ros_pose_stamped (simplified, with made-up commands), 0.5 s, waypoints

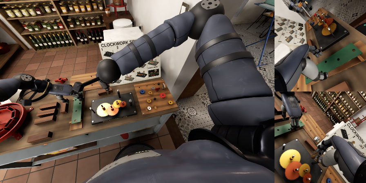R 455 48 1010, 3 1 -100, 95 31 3, 9, tips 15 35 124, 24 60 125, 6 59 125, -10 42 56, -22 42 51. L 515 273 890, 0 -3 -100, 1 100 -3, 62, tips 15 -8 124, 24 -85 125, 7 -85 126, -10 -40 66, -21 -39 60. Base. Camera 120 -20 1404, 55 -16 -82, -28 -96 0
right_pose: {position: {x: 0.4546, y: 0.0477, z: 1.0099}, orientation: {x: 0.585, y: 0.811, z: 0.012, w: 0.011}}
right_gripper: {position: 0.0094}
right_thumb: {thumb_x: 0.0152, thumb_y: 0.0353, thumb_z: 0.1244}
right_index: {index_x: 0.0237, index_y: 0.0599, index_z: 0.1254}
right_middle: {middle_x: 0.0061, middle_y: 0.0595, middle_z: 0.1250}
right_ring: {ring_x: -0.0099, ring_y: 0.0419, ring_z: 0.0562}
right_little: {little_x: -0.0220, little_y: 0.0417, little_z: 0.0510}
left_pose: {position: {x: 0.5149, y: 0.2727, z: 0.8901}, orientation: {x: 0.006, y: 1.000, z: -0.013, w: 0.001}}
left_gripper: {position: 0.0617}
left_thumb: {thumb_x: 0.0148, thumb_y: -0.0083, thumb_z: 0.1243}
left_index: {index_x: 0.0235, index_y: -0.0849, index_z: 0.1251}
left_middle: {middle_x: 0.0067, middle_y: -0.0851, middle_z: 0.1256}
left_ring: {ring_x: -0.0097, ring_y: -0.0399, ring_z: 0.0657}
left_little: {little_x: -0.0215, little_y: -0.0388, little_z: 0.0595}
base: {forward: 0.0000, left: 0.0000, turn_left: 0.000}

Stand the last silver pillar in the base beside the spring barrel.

right_pose: {position: {x: 0.4229, y: 0.1547, z: 1.0035}, orientation: {x: 0.526, y: 0.850, z: 0.014, w: 0.009}}
right_gripper: {position: 0.0000}
right_thumb: {thumb_x: 0.0171, thumb_y: 0.0510, thumb_z: 0.1192}
right_index: {index_x: 0.0221, index_y: 0.0518, index_z: 0.1225}
right_middle: {middle_x: 0.0059, middle_y: 0.0525, middle_z: 0.1220}
right_ring: {ring_x: -0.0099, ring_y: 0.0421, ring_z: 0.0560}
right_little: {little_x: -0.0217, little_y: 0.0418, little_z: 0.0510}
left_pose: {position: {x: 0.5149, y: 0.2727, z: 0.8903}, orientation: {x: 0.006, y: 1.000, z: -0.013, w: 0.001}}
left_gripper: {position: 0.0614}
left_thumb: {thumb_x: 0.0148, thumb_y: -0.0085, thumb_z: 0.1243}
left_index: {index_x: 0.0234, index_y: -0.0847, index_z: 0.1258}
left_middle: {middle_x: 0.0066, middle_y: -0.0850, middle_z: 0.1256}
left_ring: {ring_x: -0.0098, ring_y: -0.0403, ring_z: 0.0655}
left_little: {little_x: -0.0211, little_y: -0.0393, little_z: 0.0592}
